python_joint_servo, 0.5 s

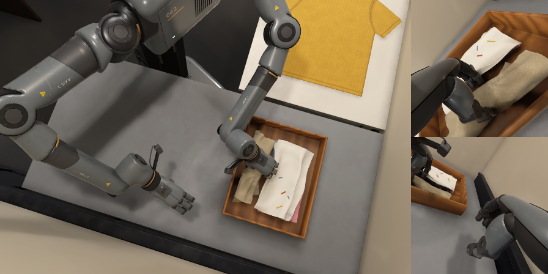R joints 64 110 -114 114 -74 -12 172, 452 -383 128, 23 8 -97, 97 7 23, 50, tips 17 13 124, 27 80 124, 6 80 124, -16 80 121. L joints 67 4 -91 65 37 -77 107, 576 -125 46, -5 2 -100, -95 -31 5, 54, tips 17 -11 123, 27 -82 125, 6 -82 125, -16 -82 121. Torso joints 723. Base. Camera 522 -340 1165, -14 14 -98, 71 70 0
right.servo_j([1.116, 1.919, -1.986, 1.986, -1.287, -0.217, 2.998])
right.gripper.move(0.050)
right.move_thumb(0.017, 0.013, 0.124)
right.move_index(0.027, 0.080, 0.124)
right.move_middle(0.006, 0.080, 0.124)
right.move_ring(-0.016, 0.080, 0.121)
left.servo_j([1.176, 0.070, -1.585, 1.143, 0.638, -1.351, 1.866])
left.gripper.move(0.054)
left.move_thumb(0.017, -0.011, 0.123)
left.move_index(0.027, -0.082, 0.125)
left.move_middle(0.006, -0.082, 0.125)
left.move_ring(-0.016, -0.082, 0.121)
torso.move(0.723)
base.move(0.000, 0.000, 0.000)

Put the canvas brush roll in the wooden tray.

right.servo_j([1.116, 1.918, -1.987, 1.986, -1.284, -0.219, 2.995])
right.move_thumb(0.017, 0.013, 0.123)
right.move_index(0.026, 0.080, 0.124)
left.servo_j([1.225, 0.146, -1.553, 1.295, 0.648, -1.421, 1.889])
left.gripper.move(0.055)
